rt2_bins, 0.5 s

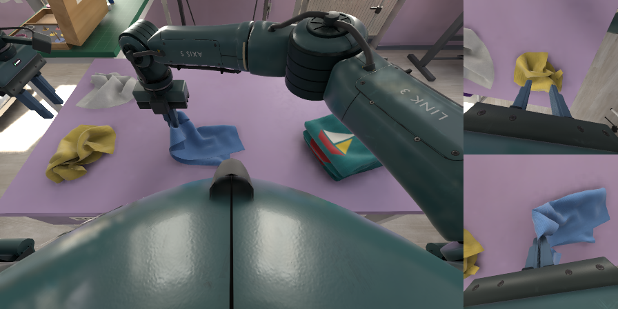R 452 159 920, 0 0 -100, 1 -100 0, 2. L 431 418 1000, 0 0 -100, -100 0 0, 36. Base. Head 0 57. Camera 99 0 1309, 54 0 -84, 0 -100 0

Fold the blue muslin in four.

0 129 135 101 128 128 128 255 128 128 128 128 128 128 172 128 128 128 128 128
